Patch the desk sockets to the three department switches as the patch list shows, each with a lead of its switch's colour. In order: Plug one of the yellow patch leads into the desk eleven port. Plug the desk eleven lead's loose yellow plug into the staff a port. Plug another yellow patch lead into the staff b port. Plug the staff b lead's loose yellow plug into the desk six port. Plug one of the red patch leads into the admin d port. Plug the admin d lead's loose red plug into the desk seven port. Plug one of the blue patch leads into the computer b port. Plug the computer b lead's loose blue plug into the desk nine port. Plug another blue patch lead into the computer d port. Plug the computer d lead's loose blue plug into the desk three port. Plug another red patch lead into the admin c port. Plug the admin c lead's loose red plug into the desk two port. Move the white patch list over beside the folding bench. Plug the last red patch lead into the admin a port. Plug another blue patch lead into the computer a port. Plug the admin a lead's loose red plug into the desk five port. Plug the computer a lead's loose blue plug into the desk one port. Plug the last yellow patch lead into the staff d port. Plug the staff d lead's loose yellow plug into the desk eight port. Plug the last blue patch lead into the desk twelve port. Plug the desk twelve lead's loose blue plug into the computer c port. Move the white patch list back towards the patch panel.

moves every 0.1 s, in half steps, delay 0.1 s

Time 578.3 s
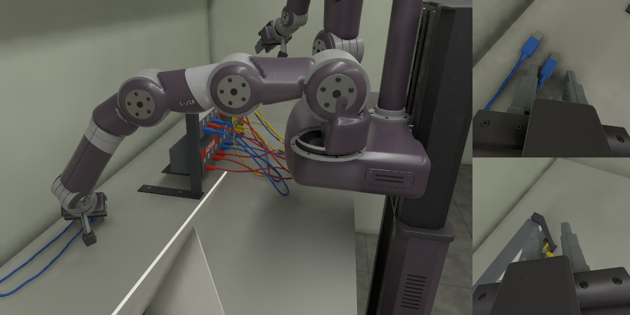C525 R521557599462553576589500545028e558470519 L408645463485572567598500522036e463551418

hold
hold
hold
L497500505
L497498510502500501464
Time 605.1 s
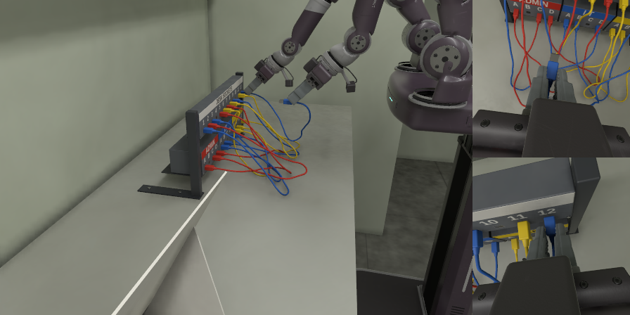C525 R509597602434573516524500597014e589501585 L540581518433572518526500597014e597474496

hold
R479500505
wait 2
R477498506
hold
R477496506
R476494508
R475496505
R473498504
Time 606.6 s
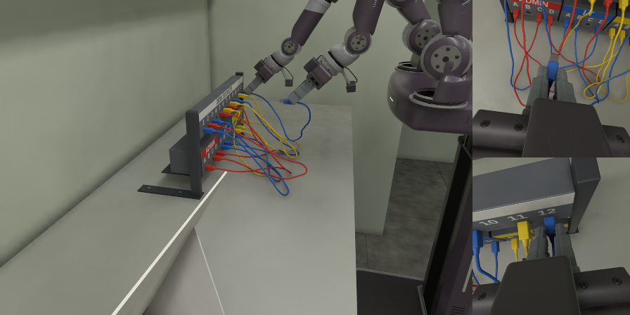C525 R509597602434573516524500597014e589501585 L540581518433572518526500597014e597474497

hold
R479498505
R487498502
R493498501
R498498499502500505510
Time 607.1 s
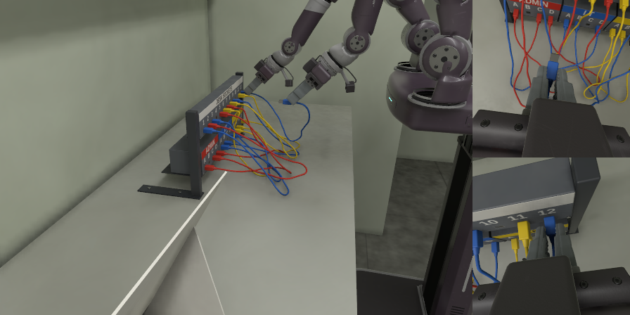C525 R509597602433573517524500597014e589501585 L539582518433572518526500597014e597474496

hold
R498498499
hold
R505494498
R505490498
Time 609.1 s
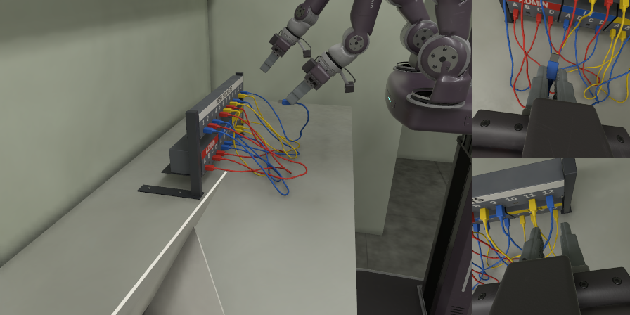C525 R524575599441580514523500597027e604478582 L539582518433572518526500597014e597474496

hold
R507490499499500497500
R515484497500500496500e513488498 Le494498503
R513488496499500497500
R514492494499500497500
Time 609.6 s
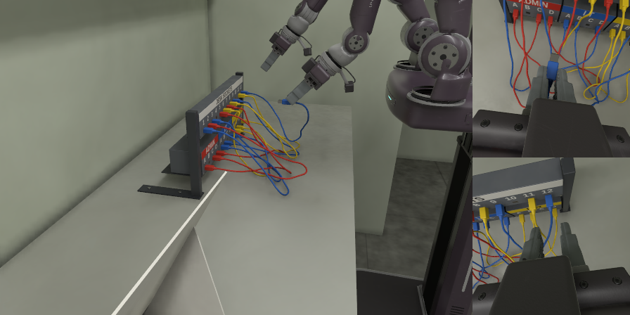C525 R525574599443581514524500597027e605477582 L539582518433572518526500597014e596473497

hold
hold
hold
R502500501500500500500
R503498499
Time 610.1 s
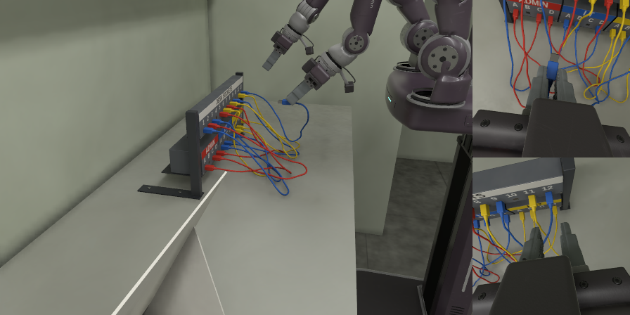C525 R526573598443581514524500597027e607476581 L539582518433572518526500597014e597474496

R506498501
R511498506502502501500
R513496509501504503500
R519494516503506504500e513496500
R539492534505512507500
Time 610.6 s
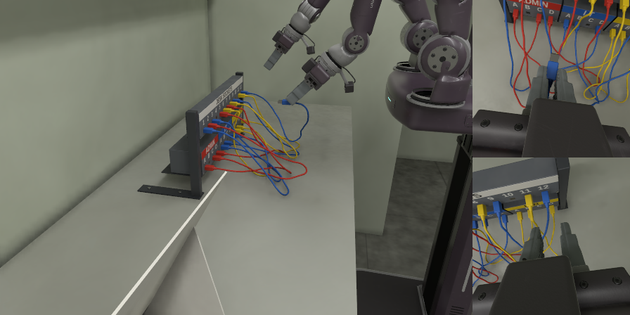C525 R528572600443581516526499597027e608476581 L539582518433572518526500597014e597474496

R560488554506520510500 L502500501
R576486567506524510500 L498504508
R584488573507524508500 L493512519
R583490575508524506500e538502500 L482528535e473528531
R583490575506526505500 L471540551
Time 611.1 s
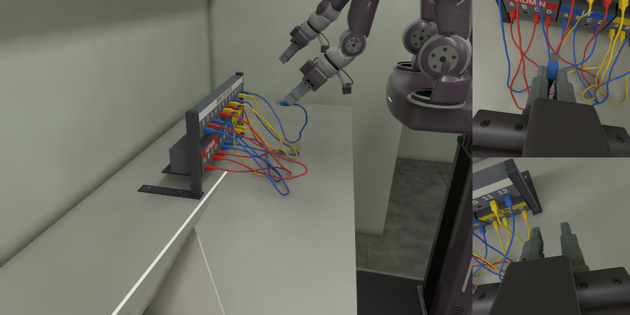C525 R545569616440574531543497590027e624477581 L537584521433572518526500597014e595475499

R582490577505526507500 L461548561
R585490576507526508500 L460554567
R586488574508526506500 L460558567
R586486574508528506500 L459560562
R585482576509528509500e511478513 L453566552e474536529
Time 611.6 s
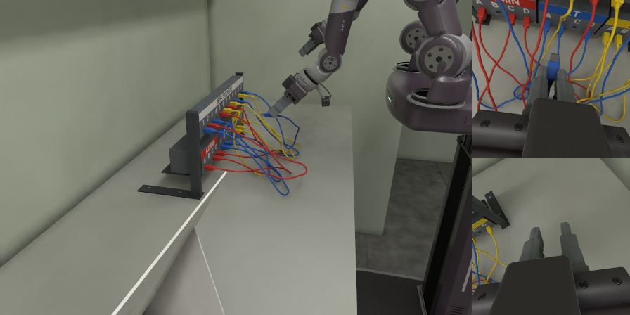C525 R566566636445568548563496578027e637477580 L527599538433572517525501597014e583489513

R585484576509526509500e505480516 L448570543e456572536
R586488574507526508500 L448568534502500501500e449570532
R587486575507528508500 L449564528
R590486574508528506500 L454552528
R586484572508526506500 L462540530
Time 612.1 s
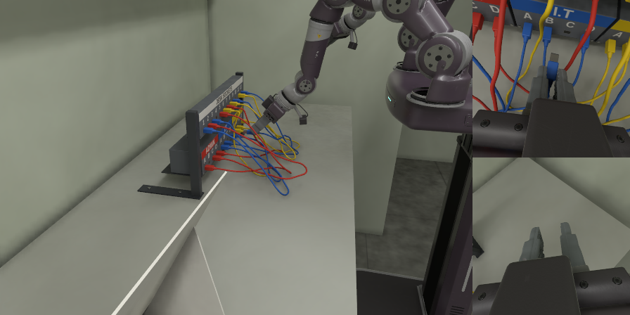C525 R588562657452559565580498560027e641474583 L513618548434573517525501597014e571508523

R582486568507526508500 L472532533
R573488558508522506500 L480524530
R553492541505516503500 L486514522
R533494524504512502500 L494508512
R518496509
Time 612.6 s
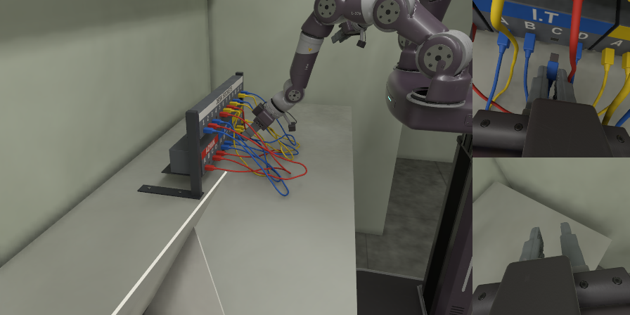C525 R605559672461553575589500545027e643475587 L507625556433573517525501597014e567519527

L501500498
hold
hold
hold
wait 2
R503496495
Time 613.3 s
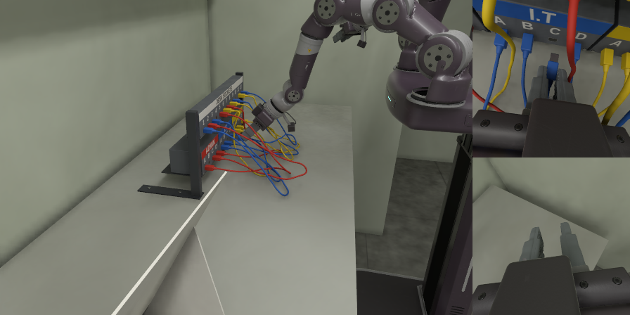C525 R606559673463552577590500544027e643475588 L507625556433572517526500597014e567520528

hold
hold
hold
L496500498
L490502497
L484502496
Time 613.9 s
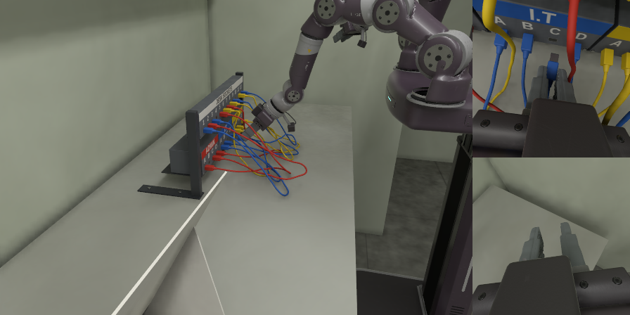C525 R607559673463552577590500544027e643475587 L506626556433572517526500597014e567520528

R501498498 L481502497
L479502501
L481500501502500501500
L483498502
L487498502
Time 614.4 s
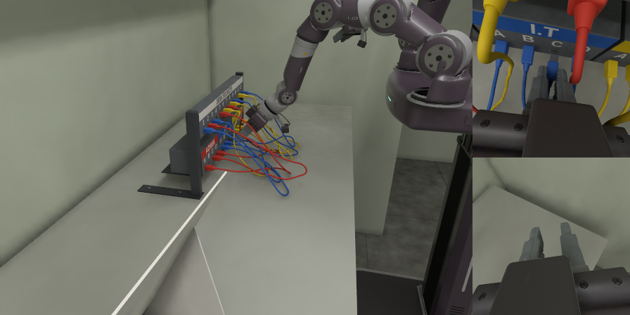C525 R606559673463552577590500544027e643475587 L501627557433572517526500597014e565522527

L490498502
L493498501
hold
hold
L490498502
L485500503
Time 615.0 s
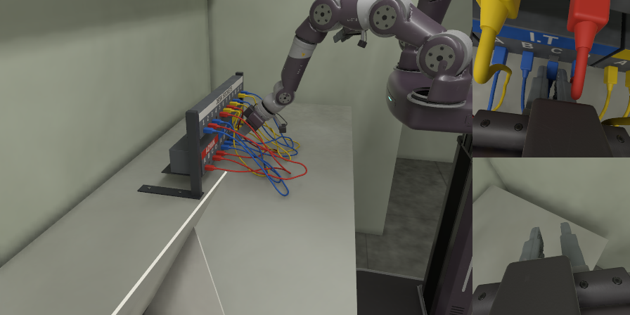C525 R607559673463552577590500544027e643475587 L499627557433572517525500597014e564523527

L482500504
L479500505
L478498504
L478496502
hold
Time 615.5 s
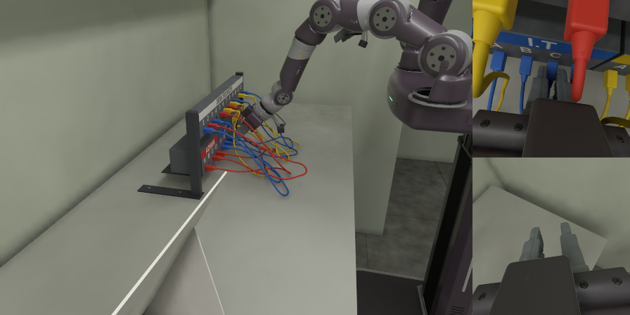C525 R607558673463552577590500544027e643475587 L498627557433572517526501597014e563525527

L483498502
hold
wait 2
L483496502
L480496503
L478494504
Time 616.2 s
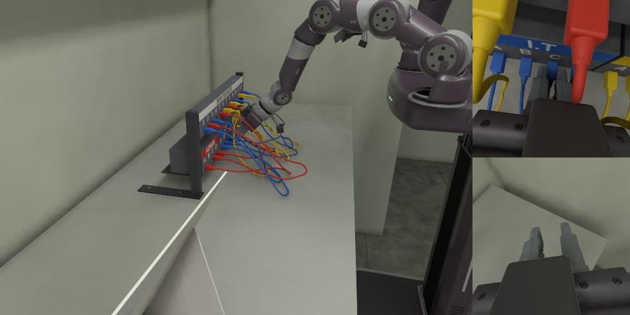C525 R607558673463552577590500544027e643475587 L497627558433572517526501597014e563525526

L477492506
L476494503
L474498502
hold
L475500505
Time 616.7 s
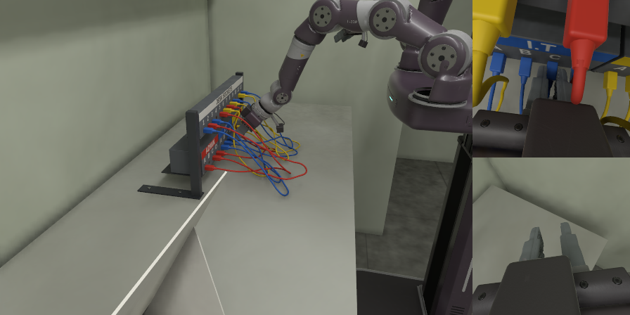C525 R608558673463552577590500544027e643475587 L497627558434573517526501597014e563525526

L475498505
hold
L476496503
hold
hold
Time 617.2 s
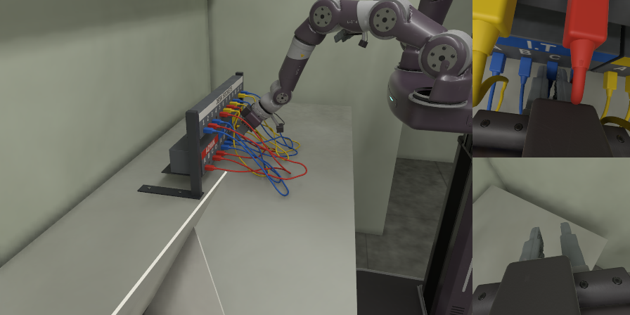C525 R607558673463552577590500544027e643475587 L497627558434573517526501597014e563525526

hold
L481496501
L487498500
L494498499
L498498499502500501510
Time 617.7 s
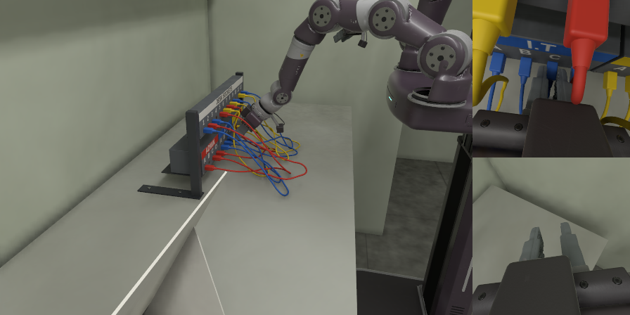C525 R607559673463552577590500544027e643475587 L497627558433572517526500597014e563524526

L499498497
hold
L501498498
hold
L503492499
L504482497
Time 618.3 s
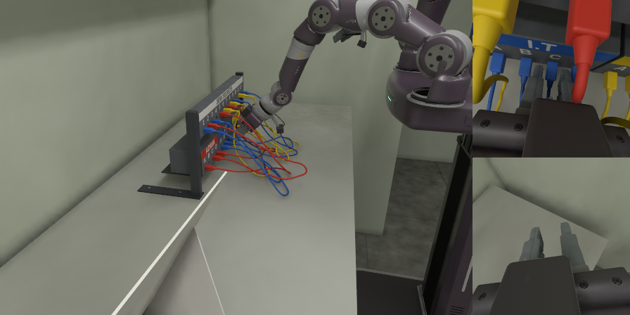C525 R606559673463552577590500544027e643475587 L497627558433572518526500597024e564524526

L512466495499498497500
L520448492500498496503
L538432488498500490503
L558428483496502487500
L563428483496500487500
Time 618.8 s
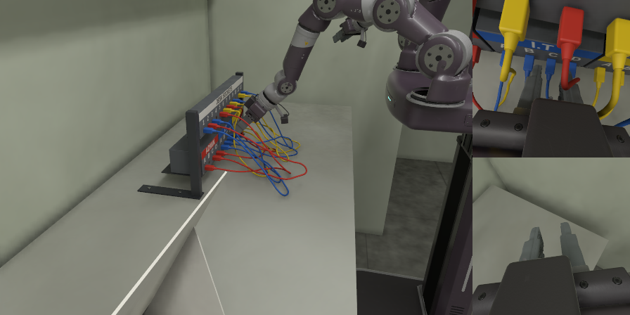C525 R606559673463552577590500544027e643475587 L502617556435574517525500597027e567513525

L559436486498500486500
L544454489499500488500
L527472492499500493500
L513486493
hold
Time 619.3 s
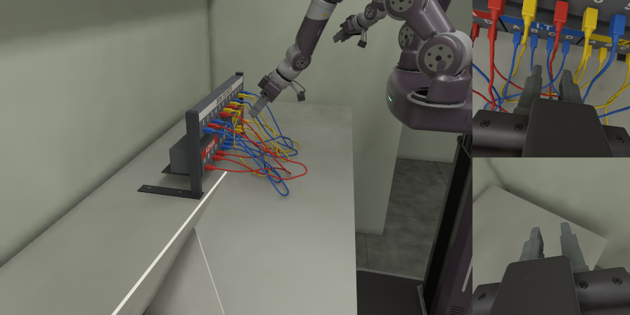C525 R607559673463552577590500544027e643475587 L514603554443580516526500597027e576496521

hold
hold
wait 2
L502496496
hold
hold
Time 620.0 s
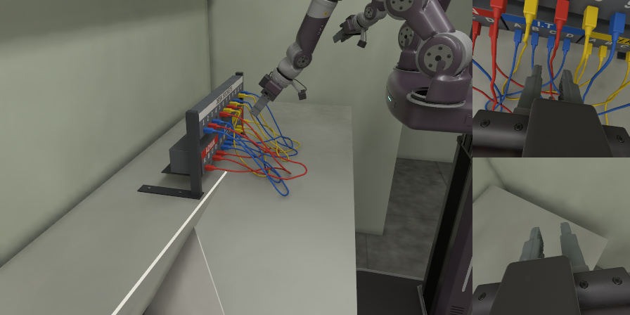C525 R606559673463552577590500544027e643475587 L515602553443581515526500597027e576496521

hold
L516498495
L535498489498500499500
L559500481
L575500478
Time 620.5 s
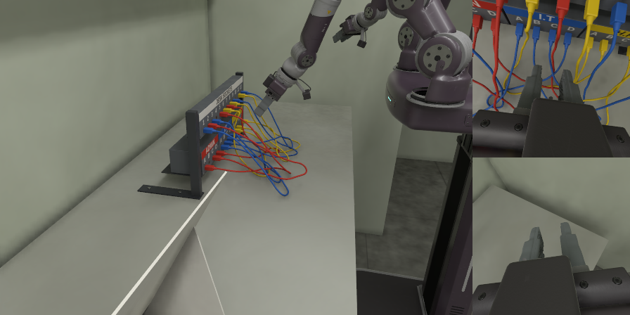C525 R606559673463552577590500544027e643475587 L520602552443581515526500597027e578494520

L565500480
L544500485
L523500491
hold
hold
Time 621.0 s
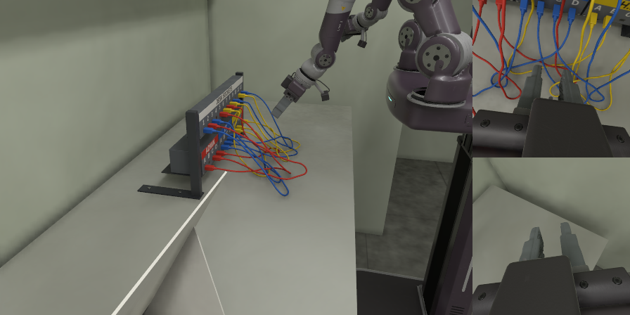C525 R607559673463552577590500544027e643475587 L532602549443581515526500597027e584491520

hold
hold
B499505500
B498513500
B497522500
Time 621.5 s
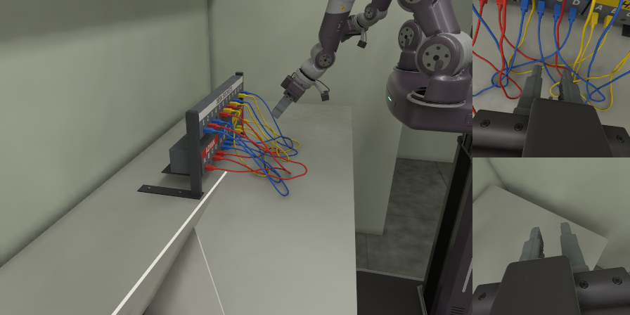C525 R606559672463553576590500544027e643475587 L532602548443581515526500597027e584491519

B495530500
B494539499
B493546499
B492553500
B491558500
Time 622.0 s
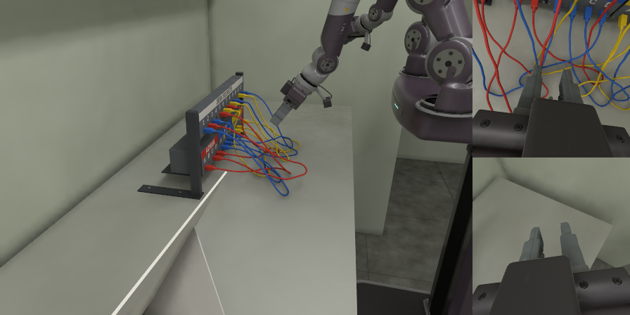C525 R604559652463552577590500544027e642475568 L529602527443581515526500597027e582491501

B490563499
B489566499
B489568500
B489568500
B489568499
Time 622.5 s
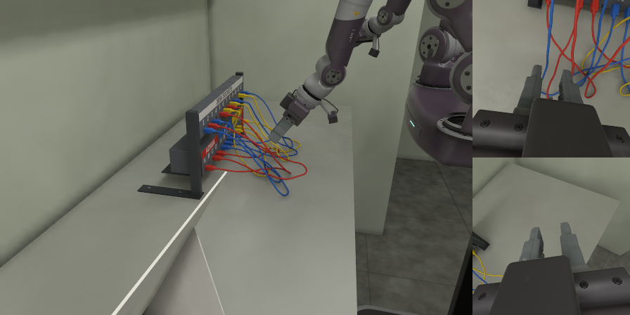C525 R601558616463552577590500543027e638475534 L526602492443581515526500597027e578491467

B490568499
B490565500
B490560500
B491555499
B493550499
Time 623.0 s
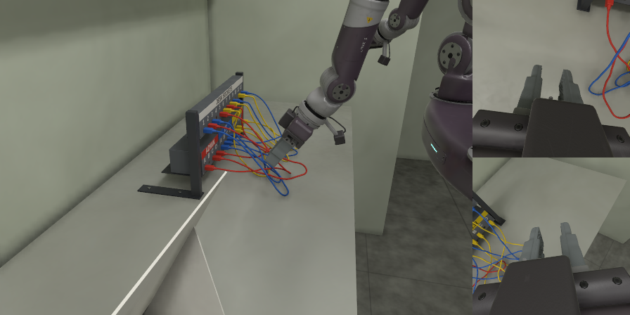C525 R597558581463552577590500543027e634475499 L522602457444581516526500596027e574491432

B494542500
B494534500
B495526500
B497518500
B499509500
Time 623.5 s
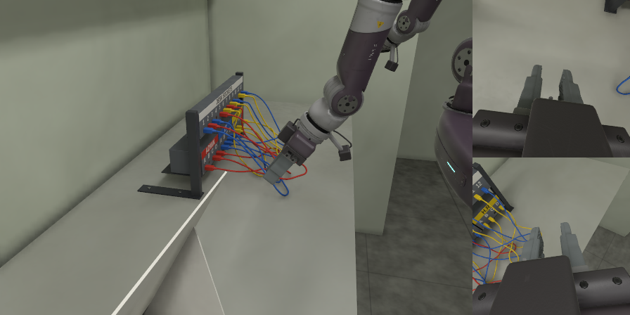C525 R595558561463552577590500543027e632475477 L519602437444581516527500596027e572491410

hold
hold
hold
hold
hold
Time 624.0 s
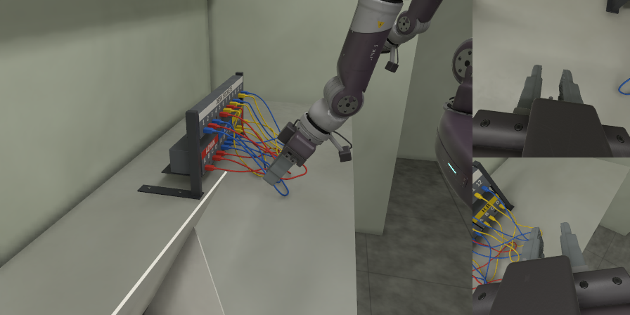C525 R595559561463553577590500543027e631475475 L519602437444581515527500596027e572491408

hold
R502498496
hold
hold
L501488494503496499504
